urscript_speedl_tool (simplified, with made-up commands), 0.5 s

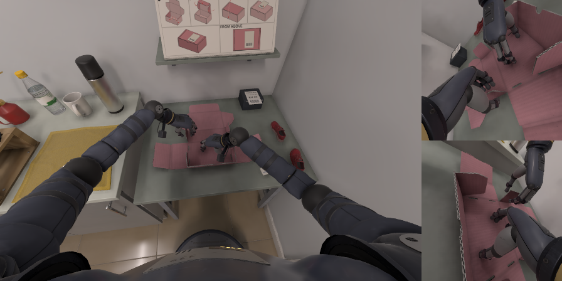R 6 655 401, -1 100 2, -85 -2 53, 84, tips 15 -3 124, 24 96 125, 6 95 125, -10 40 66, -22 39 60. L -121 620 491, -3 99 13, -98 0 -21, 31, tips 15 -24 124, 21 -70 125, 4 -71 125, -13 -70 122, -27 -72 109. Base. Head -3 54. Camera 672, 0 81 59, 100 0 0

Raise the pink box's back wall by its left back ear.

right: speedl(in_tool([0.000, 0.000, 0.000, 0.00, 0.00, 0.00]), a=5)
right: rq_move(40)
right: set_thumb([0.000, 0.003, 0.001])
right: set_index([0.000, 0.000, 0.000])
right: set_middle([0.000, 0.003, 0.000])
right: set_ring([0.000, 0.000, 0.000])
right: set_little([0.000, 0.000, 0.000])
left: speedl(in_tool([0.001, 0.000, 0.003, 0.00, 0.00, 0.00]), a=5)
left: rq_move(193)
left: set_thumb([0.000, 0.001, 0.001])
left: set_index([0.001, 0.005, 0.000])
left: set_middle([-0.001, 0.008, 0.000])
left: set_ring([0.000, 0.011, 0.000])
left: set_little([0.000, 0.009, 0.000])
set_base([0.000, 0.000, 0.000])
set_head([0.00, 0.00])
